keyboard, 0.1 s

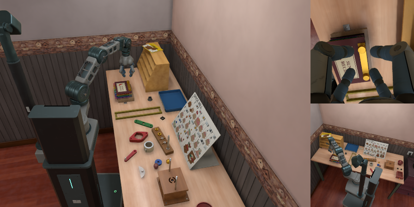R -206 1018 1708, 1 100 1, 76 0 -65, 50, tips 0 -35 158, 34 0 157, 0 34 158, -34 0 158. Base. Camera 1184, 1 61 79, 100 -1 0

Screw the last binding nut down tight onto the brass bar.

> r6
